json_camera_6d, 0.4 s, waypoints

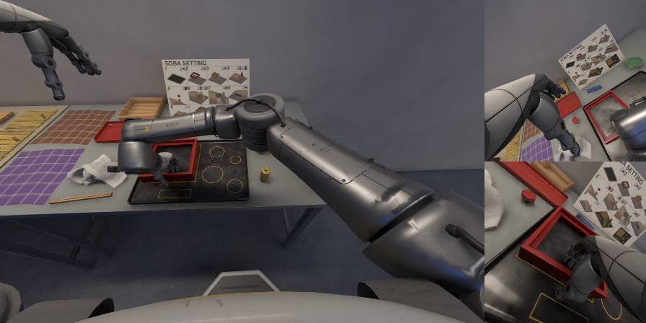R -291 60 656, 1 70 71, -2 -71 70, 54, tips 13 17 134, 25 90 136, 7 85 135, -12 85 131. L -376 -186 385, 0 64 77, 5 77 -64, 104, tips 9 10 133, 25 -112 135, 6 -113 135, -11 -113 131. Base. Head -3 50. Camera 1390, 0 -64 -77
{"right": {"position": [-0.291, 0.060, 0.656], "rotation": [-1.000, 0.019, -0.008, -0.019, -0.711, 0.703], "gripper": 0.054, "thumb": [0.013, 0.017, 0.134], "index": [0.025, 0.090, 0.136], "middle": [0.007, 0.085, 0.135], "ring": [-0.012, 0.085, 0.131]}, "left": {"position": [-0.376, -0.186, 0.385], "rotation": [0.999, -0.039, 0.033, 0.051, 0.765, -0.641], "gripper": 0.104, "thumb": [0.009, 0.010, 0.133], "index": [0.025, -0.112, 0.135], "middle": [0.006, -0.113, 0.135], "ring": [-0.011, -0.113, 0.131]}, "base": [0.000, 0.000, 0.000], "head": [-0.051, 0.873]}

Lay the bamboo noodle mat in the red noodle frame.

{"right": {"position": [-0.291, 0.060, 0.657], "rotation": [-1.000, 0.014, -0.022, -0.025, -0.745, 0.667], "gripper": 0.052, "thumb": [0.013, 0.017, 0.134], "index": [0.025, 0.086, 0.135], "middle": [0.007, 0.085, 0.135], "ring": [-0.012, 0.084, 0.131]}, "left": {"position": [-0.376, -0.186, 0.385], "rotation": [0.999, -0.038, 0.034, 0.051, 0.766, -0.641], "gripper": 0.104, "thumb": [0.009, 0.010, 0.133], "index": [0.025, -0.112, 0.135], "middle": [0.006, -0.113, 0.135], "ring": [-0.011, -0.113, 0.131]}, "base": [-0.001, 0.000, 0.000], "head": [-0.050, 0.873]}
